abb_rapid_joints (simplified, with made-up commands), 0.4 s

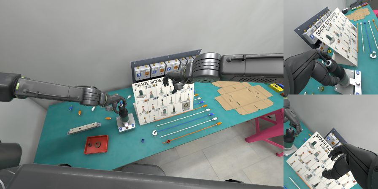R joints 114 49 -115 128 67 -52 59, 461 -99 332, 0 0 -100, 86 50 0, 40, tips 12 13 105, 20 66 105, 5 65 105, -8 34 56, -18 33 50. L joints 104 56 -136 127 40 -30 77, 419 146 187, -14 -19 -97, -90 43 5, 47, tips 12 -10 104, 21 -69 105, 5 -70 105, -8 -34 51, -18 -33 47. Torso joints 786. Base. Head 4 52. Camera 128 8 699, 61 5 -79, 8 -100 0
T_ROB_R: MoveAbsJ [114.4,49.1,-115.0,127.9,66.7,-51.8,58.9], v10, fine, tool0;
T_ROB_R: g_MoveTo 39.9;
T_ROB_R: Set_thumb [12.3,13.0,104.7];
T_ROB_R: Set_index [19.8,65.7,105.2];
T_ROB_R: Set_middle [5.2,65.3,105.4];
T_ROB_R: Set_ring [-8.4,33.9,55.7];
T_ROB_R: Set_little [-18.2,32.8,50.5];
T_ROB_L: MoveAbsJ [103.8,56.1,-135.8,126.6,40.2,-29.5,76.7], v10, fine, tool0;
T_ROB_L: g_MoveTo 47.2;
T_ROB_L: Set_thumb [12.5,-9.7,104.5];
T_ROB_L: Set_index [20.7,-68.6,105.1];
T_ROB_L: Set_middle [4.6,-70.3,104.7];
T_ROB_L: Set_ring [-8.1,-34.2,51.1];
T_ROB_L: Set_little [-18.3,-33.1,46.7];
Set_torso [786.4];
Set_base [0.0,0.0,0.0];
Set_head [4.3,52.0];

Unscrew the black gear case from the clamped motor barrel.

T_ROB_R: MoveAbsJ [114.4,49.0,-115.1,127.9,66.5,-51.8,59.2], v10, fine, tool0;
T_ROB_R: g_MoveTo 39.8;
T_ROB_R: Set_thumb [12.3,13.2,104.9];
T_ROB_R: Set_index [19.8,65.8,105.5];
T_ROB_R: Set_middle [5.1,65.5,105.4];
T_ROB_R: Set_ring [-8.4,33.8,55.3];
T_ROB_R: Set_little [-18.0,32.9,50.5];
T_ROB_L: MoveAbsJ [105.9,53.9,-137.3,115.9,104.3,-17.1,-5.8], v150, fine, tool0;
T_ROB_L: g_MoveTo 45.9;
T_ROB_L: Set_thumb [12.1,-10.3,104.5];
T_ROB_L: Set_index [20.6,-69.1,105.1];
T_ROB_L: Set_middle [5.4,-68.7,104.8];
T_ROB_L: Set_ring [-8.1,-34.2,53.1];
T_ROB_L: Set_little [-18.1,-32.8,48.0];
Set_base [-0.2,-0.1,0.0];
